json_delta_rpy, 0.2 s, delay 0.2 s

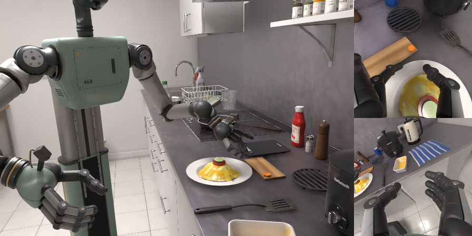R 662 -342 227, 63 64 -44, 59 -76 -25, 53, tips 0 -36 145, 23 34 147, 0 35 147, -23 35 146. L 565 354 97, 69 21 -69, 26 -97 -3, 43, tips 0 31 145, 23 -103 129, 0 -30 147, -23 -102 130. Base. Camera 1161 -569 531, -70 67 -25, 70 71 -5

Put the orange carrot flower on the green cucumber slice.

{"right": {"position": {"x": 0.0, "y": -0.5, "z": -0.2}}, "left": {"position": {"x": 4.9, "y": 4.2, "z": -0.4}, "rotation": {"roll": 0.0, "pitch": -0.6, "yaw": 0.5}, "grip": 0.35}}
